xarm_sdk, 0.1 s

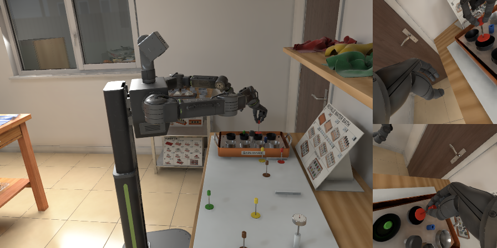R 639 117 154, 0 0 -100, 92 40 0, 6, tips 12 29 105, 20 46 105, 5 50 105, -8 35 50, -18 34 45. L 582 318 164, 0 -1 -100, -99 11 0, 28, tips 12 -19 105, 20 -59 105, 6 -59 106, -8 -34 55, -18 -33 50. Base. Camera 61 -1298 709, 11 93 -35, 99 -14 -6
right.set_servo_cartesian([638.8, 116.7, 154.5, -179.7, -0.1, 113.3])
right.set_gripper_position(67)
right.move_thumb(12.2, 29.1, 104.7)
right.move_index(19.9, 45.6, 105.3)
right.move_middle(5.1, 50.4, 105.0)
right.move_ring(-8.1, 34.8, 49.9)
right.move_little(-17.7, 34.1, 45.0)
left.set_servo_cartesian([582.4, 317.7, 163.8, -179.9, -0.3, -96.1])
left.set_gripper_position(291)
left.move_thumb(12.5, -19.2, 104.8)
left.move_index(20.1, -59.5, 105.2)
left.move_middle(5.6, -59.2, 105.6)
left.move_ring(-8.3, -34.1, 55.1)
left.move_little(-18.0, -32.8, 50.0)
base.move(0.0, 0.0, 0.0)

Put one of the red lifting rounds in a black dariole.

right.set_servo_cartesian([637.7, 116.8, 148.6, -180.1, -0.6, 113.3])
right.set_gripper_position(0)
right.move_thumb(11.6, 34.4, 103.5)
right.move_index(19.7, 44.6, 105.0)
right.move_middle(5.0, 46.1, 103.1)
right.move_ring(-8.2, 34.7, 49.8)
right.move_little(-18.2, 34.1, 44.7)
left.set_servo_cartesian([582.4, 317.8, 163.7, -179.9, -0.2, -96.1])
left.set_gripper_position(289)
left.move_thumb(12.3, -19.1, 104.8)
left.move_index(20.1, -59.1, 105.1)
left.move_middle(5.6, -59.3, 105.5)
left.move_ring(-8.3, -34.0, 55.1)
left.move_little(-18.2, -32.7, 49.8)
base.move(-0.1, -0.2, 0.0)
